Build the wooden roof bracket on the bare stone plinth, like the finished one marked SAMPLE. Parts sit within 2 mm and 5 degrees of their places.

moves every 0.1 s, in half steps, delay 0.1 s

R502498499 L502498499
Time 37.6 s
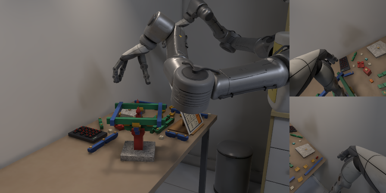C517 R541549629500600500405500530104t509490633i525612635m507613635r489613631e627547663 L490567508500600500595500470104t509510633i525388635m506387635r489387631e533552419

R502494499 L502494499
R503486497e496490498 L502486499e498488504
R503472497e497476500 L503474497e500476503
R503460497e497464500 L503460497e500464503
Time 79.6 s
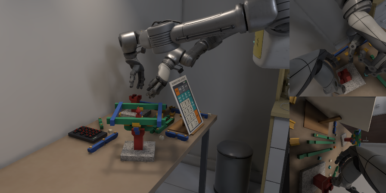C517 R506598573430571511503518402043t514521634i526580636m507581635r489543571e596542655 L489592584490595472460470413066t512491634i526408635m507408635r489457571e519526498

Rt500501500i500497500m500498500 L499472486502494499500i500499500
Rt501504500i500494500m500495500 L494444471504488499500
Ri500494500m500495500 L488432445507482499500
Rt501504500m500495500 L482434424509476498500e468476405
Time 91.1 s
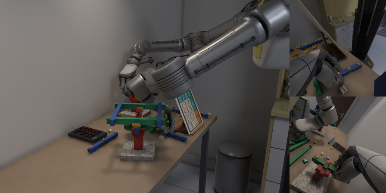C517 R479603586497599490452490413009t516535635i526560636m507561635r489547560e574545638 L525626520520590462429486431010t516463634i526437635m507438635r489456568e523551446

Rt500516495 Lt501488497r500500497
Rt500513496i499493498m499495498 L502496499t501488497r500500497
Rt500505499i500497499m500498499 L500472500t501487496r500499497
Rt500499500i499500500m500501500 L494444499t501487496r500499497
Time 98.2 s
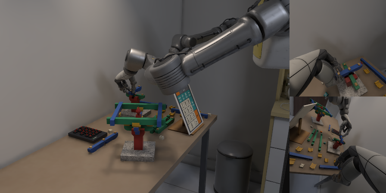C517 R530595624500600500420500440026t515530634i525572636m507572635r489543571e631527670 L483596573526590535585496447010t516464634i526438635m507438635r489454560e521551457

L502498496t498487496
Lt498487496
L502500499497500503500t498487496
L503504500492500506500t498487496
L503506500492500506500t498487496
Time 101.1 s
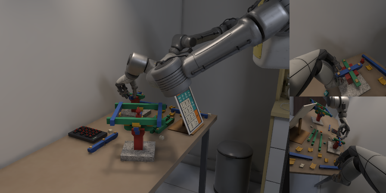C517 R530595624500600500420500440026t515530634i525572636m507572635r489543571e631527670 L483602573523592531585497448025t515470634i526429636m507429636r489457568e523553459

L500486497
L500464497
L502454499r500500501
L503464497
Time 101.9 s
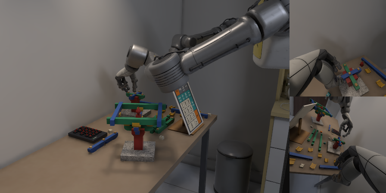C517 R530595624500600500420500440026t515530634i525572636m507572635r489543571e631527670 L483594573523592531585497448025t515470634i526429636m507428636r489457571e521549458

R502494499 L502494499
R502482499e494486499 L502482499e497480503
R502466496e494470499 L502466496e497462503
R502452496e494458499 L502452496e498454504
R503446497e494454499 L503446497e498452504
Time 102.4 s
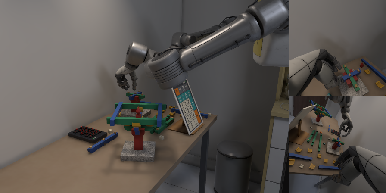C517 R530591625500600500420500440026t515530634i525572636m507572635r489543571e631523670 L483590573523592531585497448025t515470634i526429636m507428636r489457571e520545458

R502448499e494456499 L502448499e498452504
R500454497e494458499 L500454497e498454504
R502458496e494462499 L500458497e500458503
R503464497e496466498 L500464497e501462504
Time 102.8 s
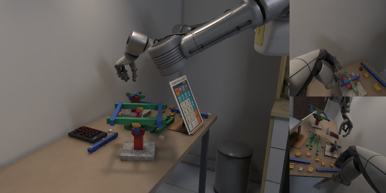C517 R530580624500600500420500440026t515530634i525572636m507572635r489543571e631513670 L483579573523592531585497448025t515470634i526429636m507428636r489457571e520535458

R503478497e495478497 L503478497e502472506
Re495494497 Le502488506
hold
L500498497
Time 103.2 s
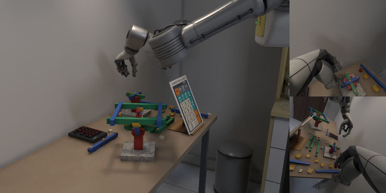C517 R530576624500600500420500440026t515530634i525572636m507572635r489543571e631508670 L483575573523592531585497448025t515470634i526429636m507428636r489457571e520529458

hold
hold
B500501504
B501503514
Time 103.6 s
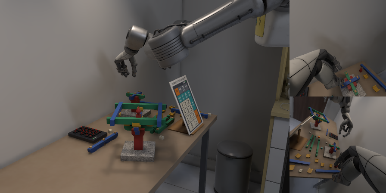C517 R530576624500600500420500440026t515530634i525572636m507572635r489543571e631508670 L483575573523592531585497448025t515470634i526429636m507428636r489457571e520529458

B503506528
B504509542
B505512554
B506514563
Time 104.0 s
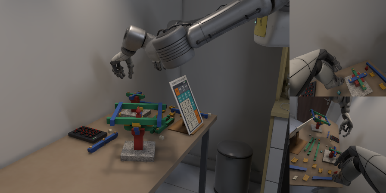C517 R521576614500600500425500434026t515530634i525572636m507572635r489543571e617508666 L477575559520592532589497454025t515470634i526429636m507428636r489457571e523529447

B507515569
B507516573
B506516574
B506516572
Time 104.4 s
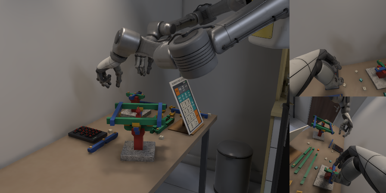C517 R498576581500600500439500420026t515530634i525572636m507572635r489543571e582508652 L467575518513592536596497473025t515470634i526429636m507428636r489457571e535529418

B506515567
B506513559
B504511549
B503508537
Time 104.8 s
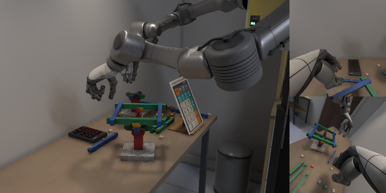C517 R484576545500600500457500410026t515530634i525572636m507572635r489543571e552508632 L466575477506592538600497493025t515470634i526429636m507428636r489457571e553529394

B502505522
B501502509
hold
R501498502
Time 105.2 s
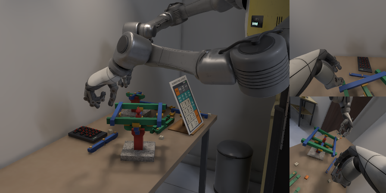C517 R481576531500600501464500407026t515530634i525572636m507572635r489543571e542508623 L468575462503592539600497501025t515470634i526429636m507428636r489457571e561529385

hold
hold
hold
hold
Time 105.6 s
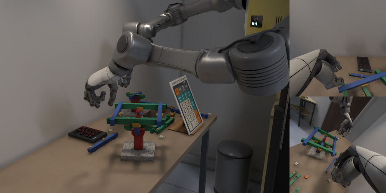C517 R481576532500600500464500407026t515530634i525572636m507572635r489543571e542508623 L468575463503592538600497501025t515470634i526429636m507428636r489457571e561529385

hold
R505496503
R512482521500494500500t499496500i500504500m500504500
R520472543500486500500t499493500i500507500m500507500
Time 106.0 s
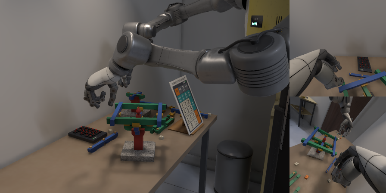C517 R481575532500600500464500407026t515530634i525572636m507572635r489543571e542507623 L468575463503592538600497501025t515470634i526429636m507428636r489457571e561529385

R532488570500478500500m500507500
R543512589500472500500i500504500
R545528598500468500500
R543534599502468499500
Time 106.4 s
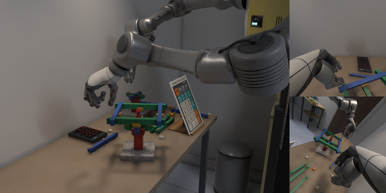C517 R488575548499600500481500402040t514523634i525579636m507579635r489543571e551492631 L468575463503592538600497501025t515470634i526429636m507428636r489457571e561529385

R543538596502466499500
R547538594500464497500
R556540589500464497500
R566542583502462499500
